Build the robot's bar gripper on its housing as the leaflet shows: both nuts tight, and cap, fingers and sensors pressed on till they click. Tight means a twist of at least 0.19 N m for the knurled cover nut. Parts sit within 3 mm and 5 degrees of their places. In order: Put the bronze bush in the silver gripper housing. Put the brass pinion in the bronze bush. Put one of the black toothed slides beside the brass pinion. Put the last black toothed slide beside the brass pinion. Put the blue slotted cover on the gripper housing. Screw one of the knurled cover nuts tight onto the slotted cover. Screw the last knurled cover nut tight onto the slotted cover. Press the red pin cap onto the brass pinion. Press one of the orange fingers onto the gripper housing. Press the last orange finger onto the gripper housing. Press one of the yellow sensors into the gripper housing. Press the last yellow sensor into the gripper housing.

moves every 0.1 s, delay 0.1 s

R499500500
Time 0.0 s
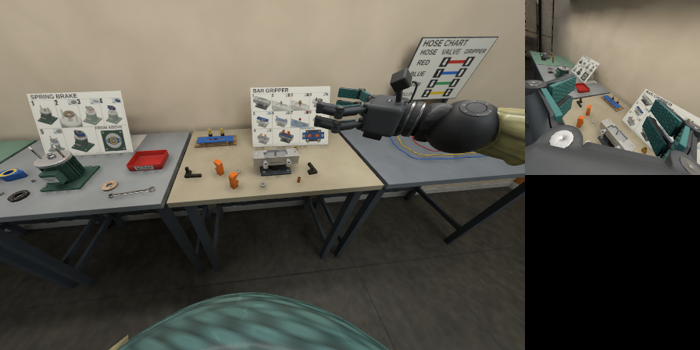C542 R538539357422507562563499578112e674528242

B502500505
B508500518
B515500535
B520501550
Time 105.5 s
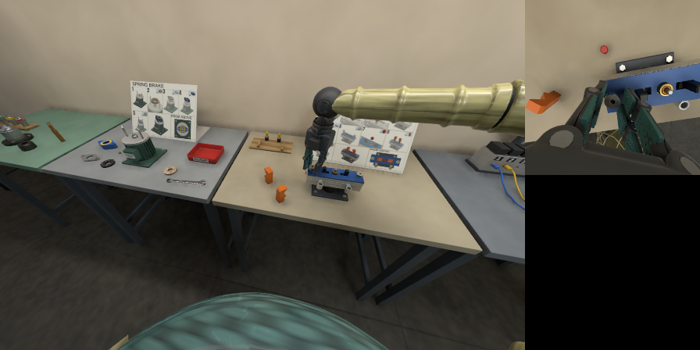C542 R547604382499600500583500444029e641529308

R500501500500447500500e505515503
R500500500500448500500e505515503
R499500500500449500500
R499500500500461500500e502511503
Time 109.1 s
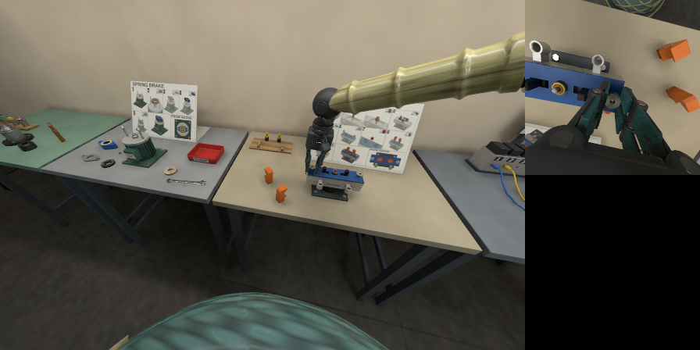C542 R547605382500600500408500539021e625501302

R500499499500553500500e478476494
R500499499500553500500
R500499499500553500500e472475493
R500499499500552500500
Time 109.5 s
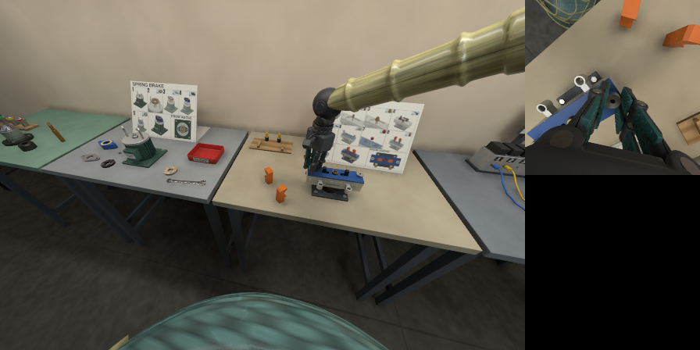C542 R547605382500600500465500594021e615490300

R500499499500535500500e480484495
R500499499500514500500
hold
hold
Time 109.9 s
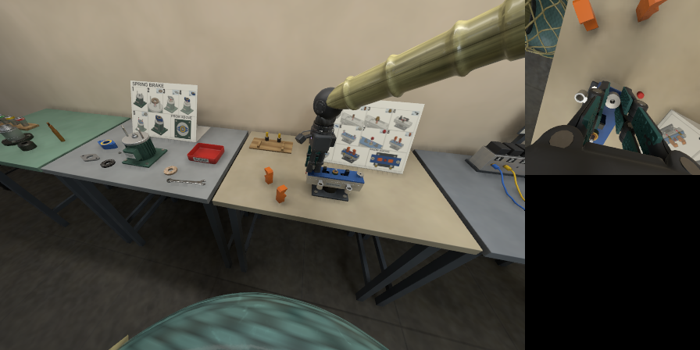C542 R547605382499600500506500600021e607484298

R500499499500499500510
R500499499500499500508
hold
hold
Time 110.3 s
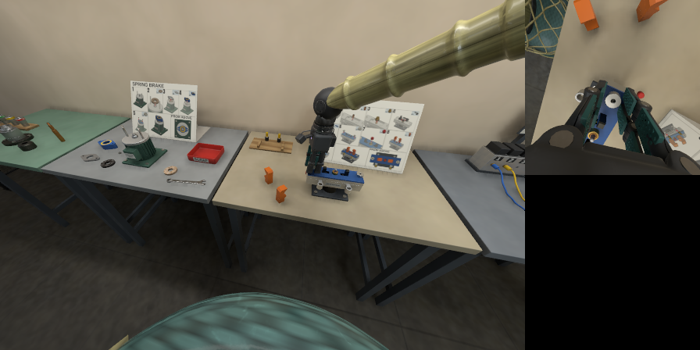C542 R547605382499600500506500600029e607484298

R499500500500492500500
R499500500500471500500e517514504
R500500500500454500500e528523506
R501501501500447500500e530526507
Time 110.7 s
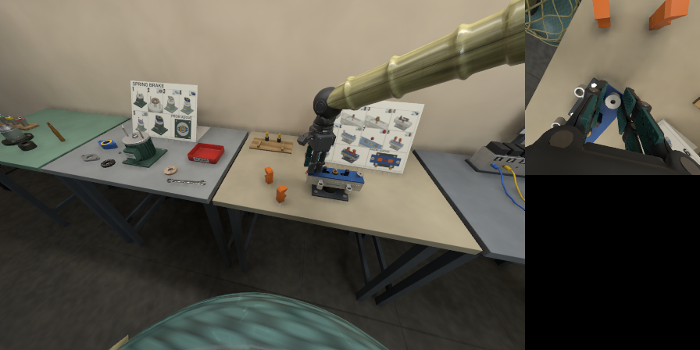C542 R547605382499600500477500597029e610486298

R500500501500447500500e527526507
R499500500500447499500e524525507
R499500500500447500500
R499501500500447500500e520524506
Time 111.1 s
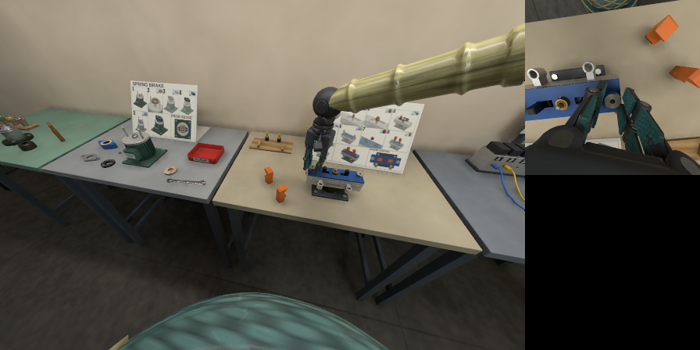C542 R547605382500600500414500551029e622497301

R500501500500447500500
R500500500500447500500e517524505
R499500500500447500500
R499500500500447500500e514522505
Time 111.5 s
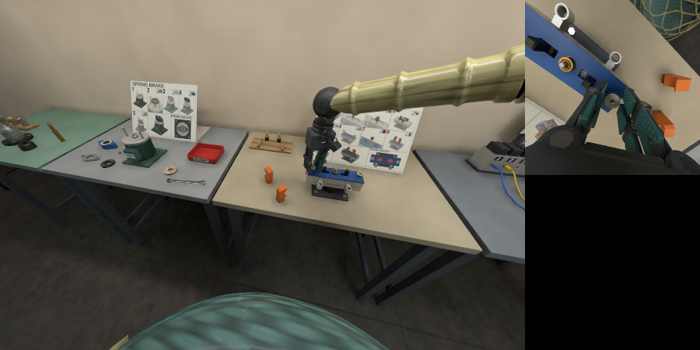C542 R547605382500600500404499473029e630507303

R500500500500448500500
R500501500500447500500e511520505
R499500500500447500500e511521505
R500500500500447500500
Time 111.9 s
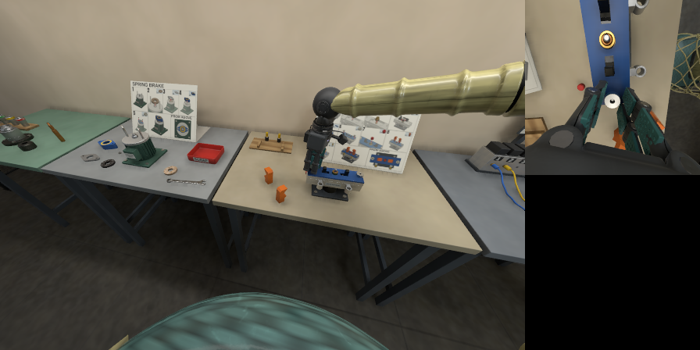C542 R547605382499600500453499412029e635516306

R500500500500447500500e508518504
R499500500500447500500
R499501500500447500500e507518504
R499500500500447500500
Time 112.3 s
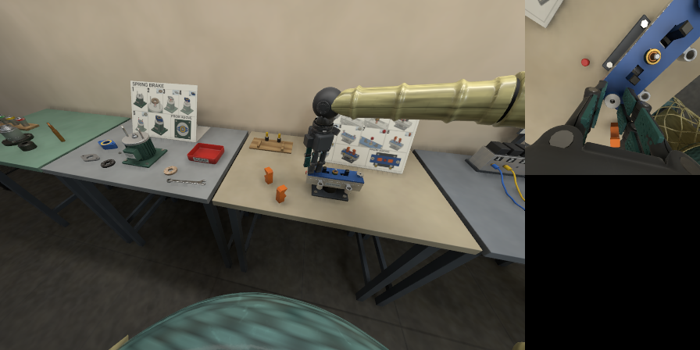C542 R547605382500600499531500405029e639524307

R500500499500447500500e506516503
R500500500501447500500
R500500500500448500500e505515503
R499500500500448500500
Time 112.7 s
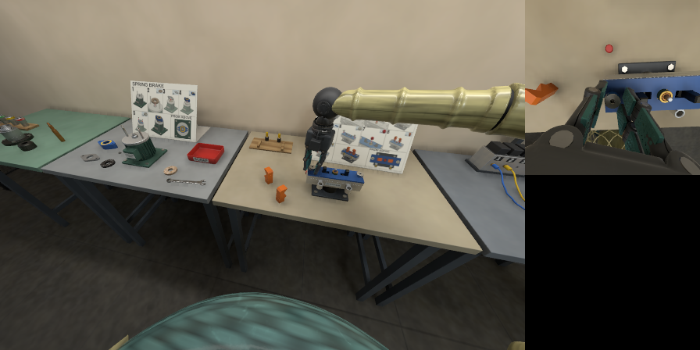C542 R547605382500600500590500456029e642531308

R499501500500449500500e504515503
R500500500500449500500
R500500500500455500500e503513503
R499499500500473500500
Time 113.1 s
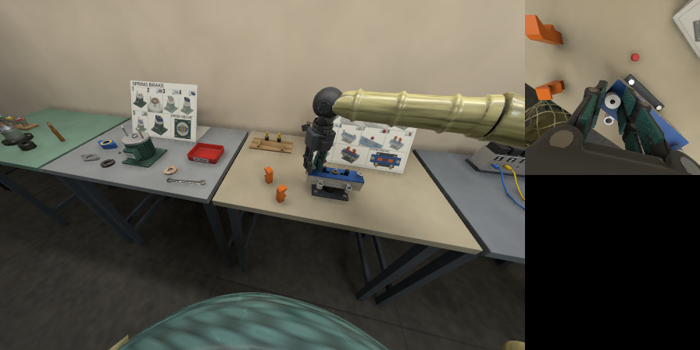C542 R547604382499600500595501530029e643536310

hold
hold
hold
R500500500500500500471
hold
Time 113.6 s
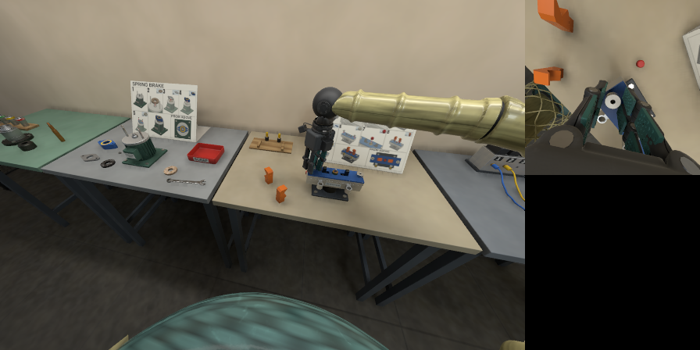C542 R547605382499600500590501544029e644539310

hold
hold
R499500500500505500500
R499500500500523500500
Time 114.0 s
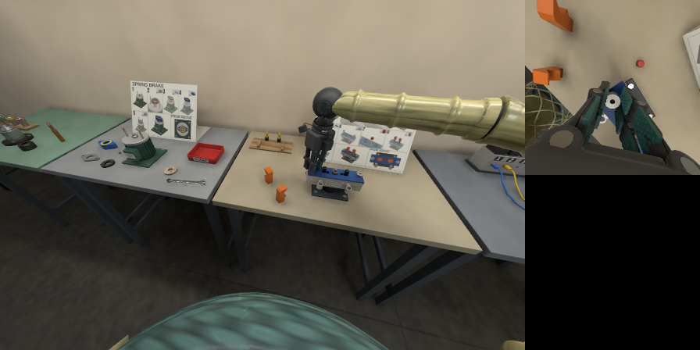C542 R547605382499600500589501545021e644539310

R499500500500542500500e497490498
R499500500500549500500
R499500500500550500500e497487497
R499500500500552500500e497489498
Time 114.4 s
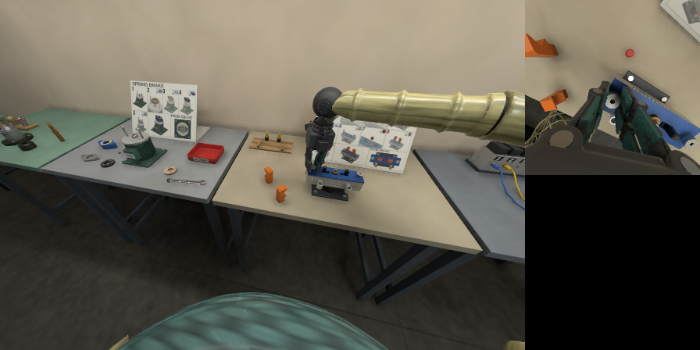C542 R547605382499600500600501494021e643534309

R499500500500553500500
R499500500500553500500e495486497
R499500500500553500500
R499500500500553500500e494485497
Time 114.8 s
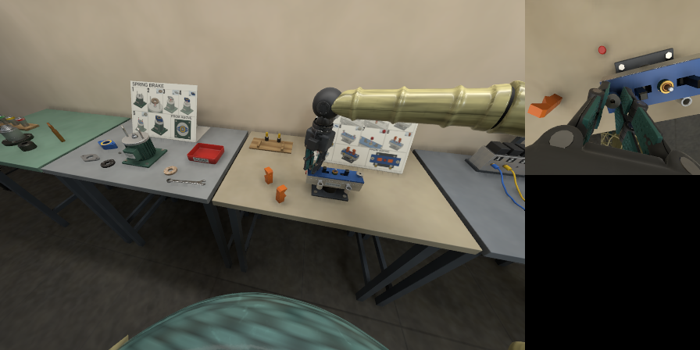C542 R547605382499600500566500425021e641529308

R499500500500553500500
R499500500500553500500e493484497
R499500500500553500500e493485497
R499500500500553500500
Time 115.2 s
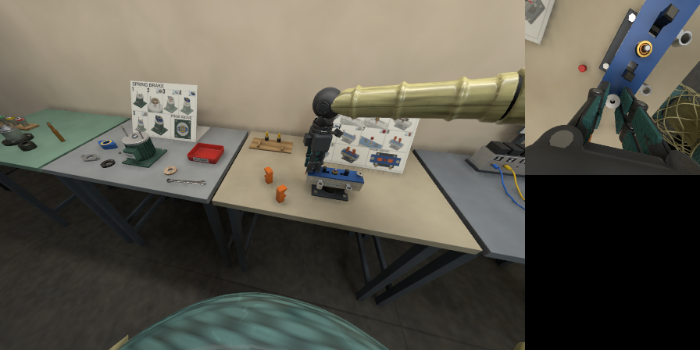C542 R547605382500600500491500400021e638521307

R499500500500553500500e491482496
R499499500500553500500
R499499500500553500500e489481496
R499499500500553500500
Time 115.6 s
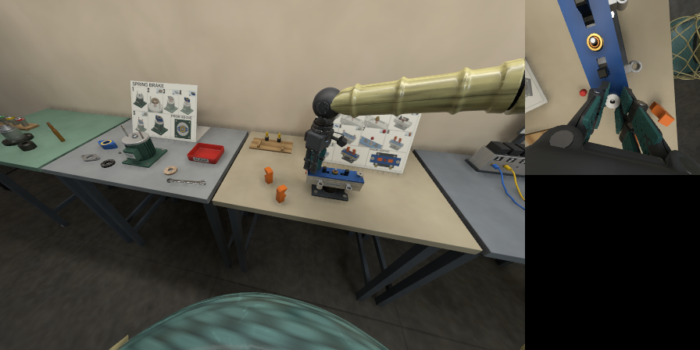C542 R547605382500600500422500437021e633513305

R499499500500553500500e487479495
R499499500500554500500
R499499500500553500500e484478495
R499499500500553500500
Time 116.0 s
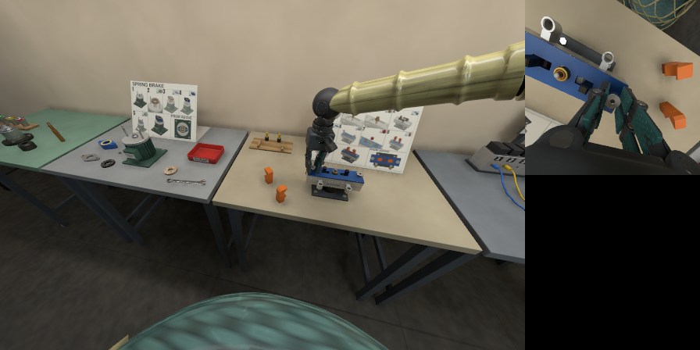C542 R547605382500600500401500512021e627504303

R499499500500553500500e481477494
R499499499500553500500
R499499499500553500500e476476493
R499499499500553500500
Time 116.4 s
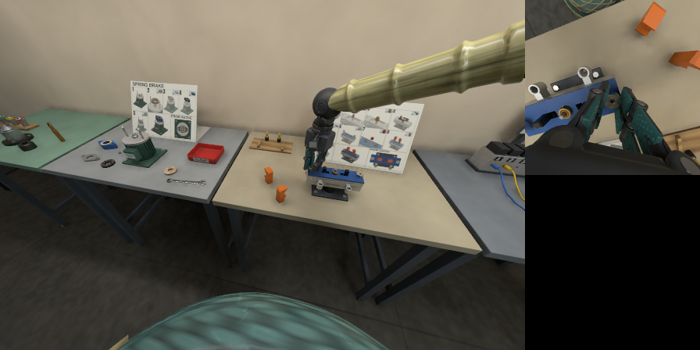C542 R547605382500600500440500580021e618494301

R499499499500550500500e472477494
R499499500500533500500
hold
hold
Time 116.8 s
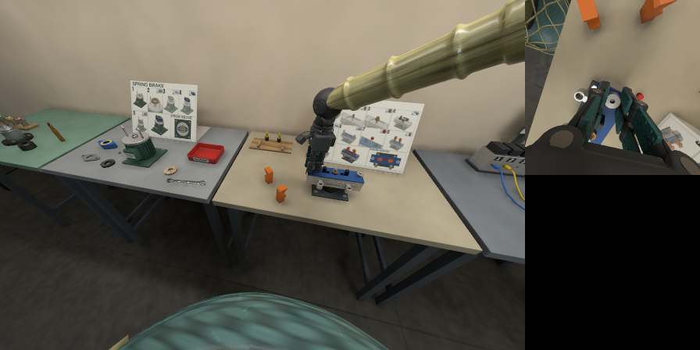C542 R547605382500600500504500600021e609485298

hold
R500499499500500500500
R500499499500500500510
R500499499500500500508
hold
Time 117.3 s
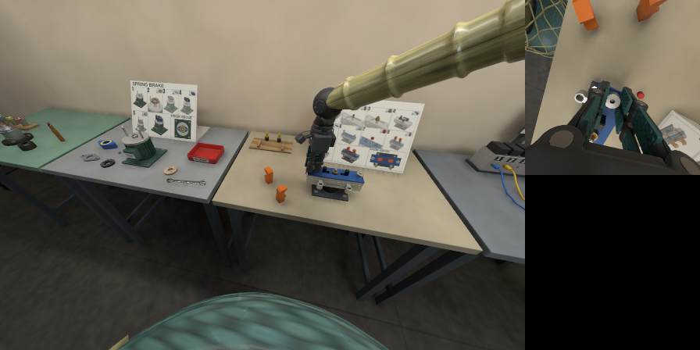C542 R547605382500600500506500600021e608485298

R499499500
R499500501500497500500
R500500500500480500500e513510503
R500500500500459500500e525520505
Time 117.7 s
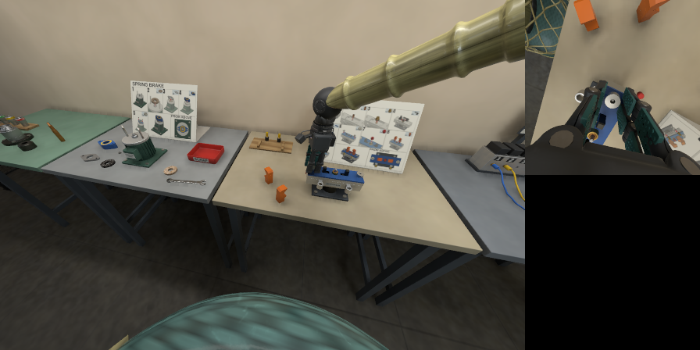C542 R547605382500600500504500600029e608485298

R501501500500449500500e529525506
R500501500500447500500e527526507
R499500500500447500500e525525506
R499500500500447500500e522525506
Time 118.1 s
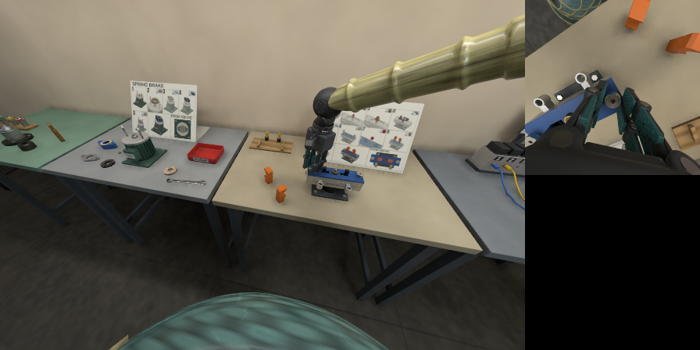C542 R547605382500600500439500579029e619494300

R500500500500447500500e520524506
R500500500500447500500e518523506
R499500500500447500500e516523506
R499501500500448500500e515523505
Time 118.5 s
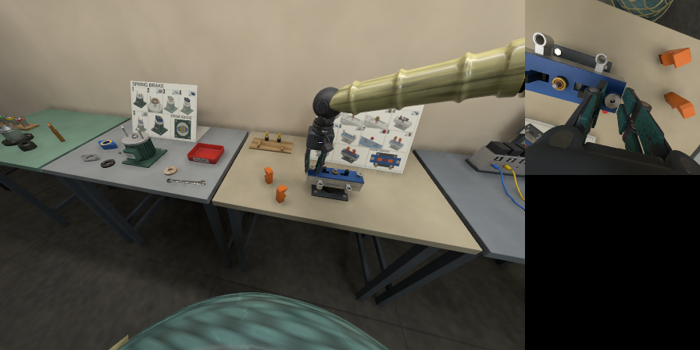C542 R547605382499600500401499511029e628505303

R500501500500447500500
R500500500500447500500e512520504
R499500500500447500500e512521505
R499500500500447500500e511520504
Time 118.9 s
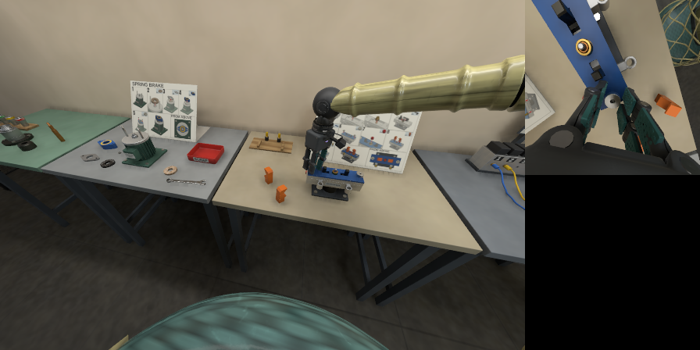C542 R547605382499600499423499436029e634514305

R500500500500447500500
R500500500500447500500e508518504
R499500500501447500500
R500501500500447500500e508518504
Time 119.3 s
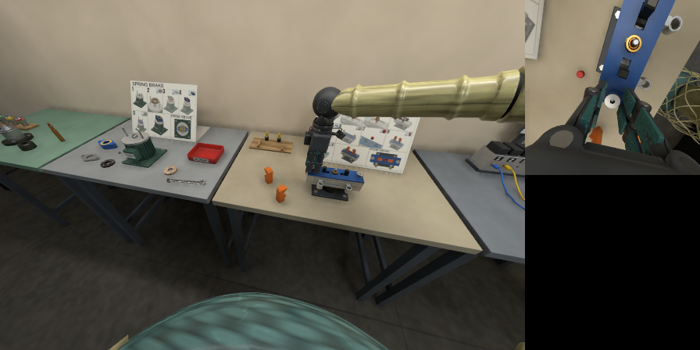C542 R547605382500600499492499400029e638522307

R500500500500447500500
R499501500500447500500e505516504
R499500500500447500500e505517504
R500500500500447500500
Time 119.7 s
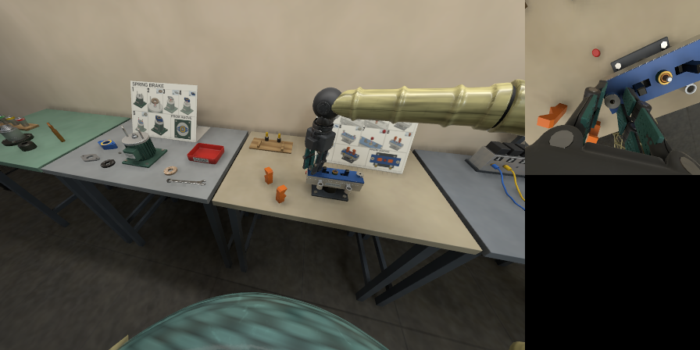C542 R547605382499600500567500426029e641529308

R500500500500448500500e504514503
R499500499500449500500
R499500500500450500500e503513503
R500500500500450500500
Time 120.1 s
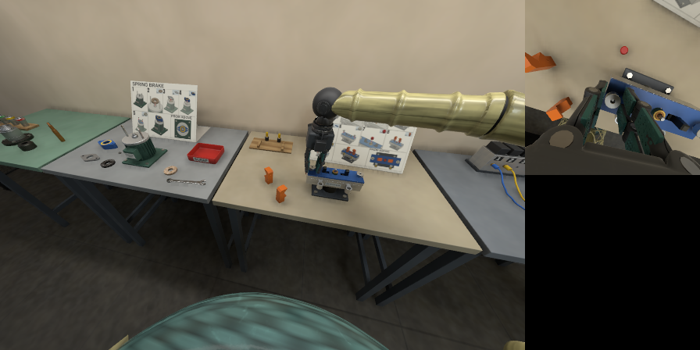C542 R547605382500600499600500495029e643535310

R500500500500465500500e503511502
R500500500500485500500
hold
hold
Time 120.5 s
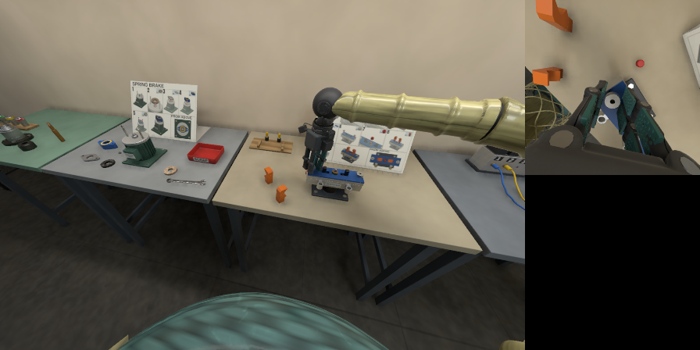C542 R547605382499600500590501545029e644540310

R499500499500500500471
hold
hold
hold
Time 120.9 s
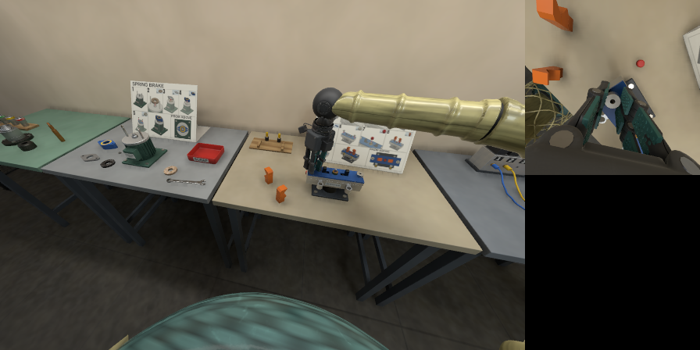C542 R547605382500600500589501545021e644539310

R499499500500501500500
R499500500500516500500
R499500500500536500500e498490498
R499500500500547500500e497489498
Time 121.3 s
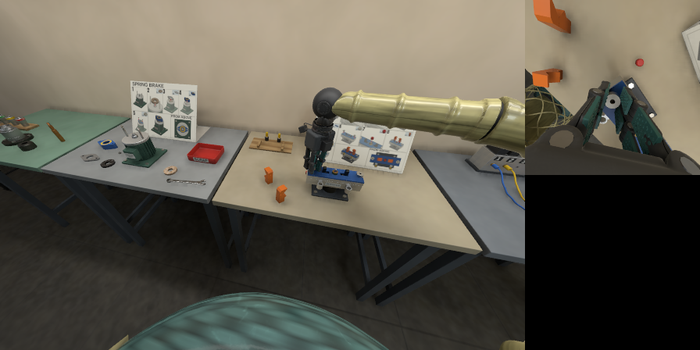C542 R547605382500600500593501536021e644538310

R500499500500550500500
R500499500500551500500e497486496
R500499500500552500500e496489498
R499499500500553500500
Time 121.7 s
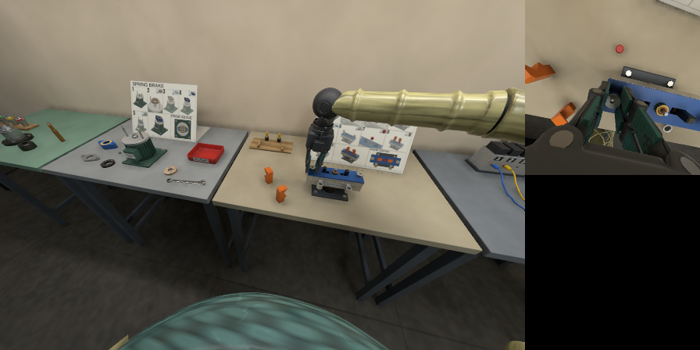C542 R547605382499600500593500464021e642533309

R499499500500553500500e495485497
R499499500500553500500
R500499500500553500500e494485497
R500499500500553500500
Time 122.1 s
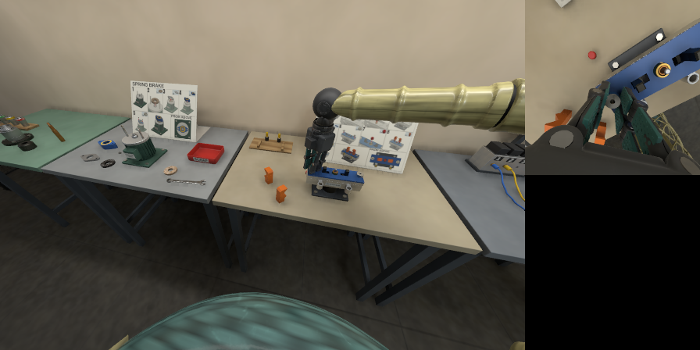C542 R547605382499600500538500408021e640526308

R500499500500553500500e493484497
R499499500500553500500
R499499500500553500500e491483496
R499499500500553500500
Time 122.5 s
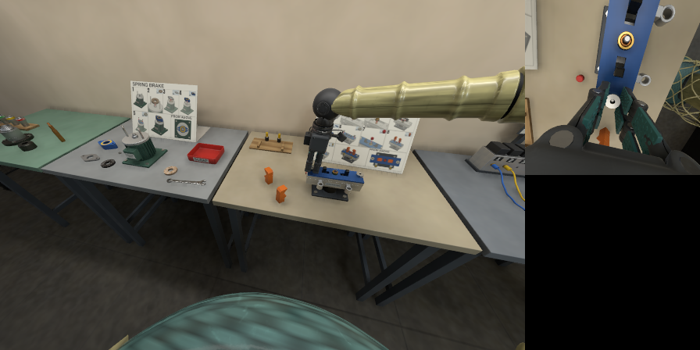C542 R547605382499600500460500408021e637519306

R500499500500553500500e490481496
R500499500500553500500
R500499500500553500500e488480496
R499499500500553500500
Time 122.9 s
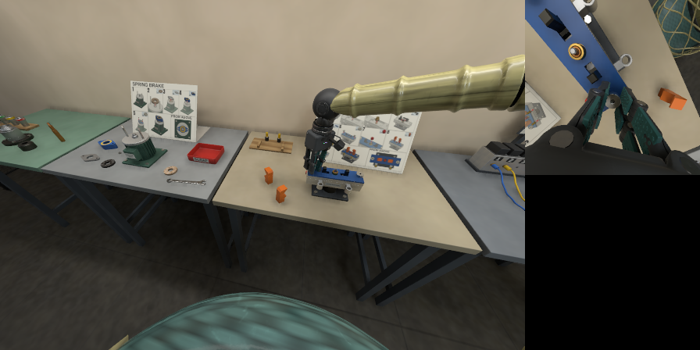C542 R547605382500600500406500465021e632511304

R499499500500553500500e485479495
R499499500500553500500
R500499499500553500500e481477494
R500499499500553500500
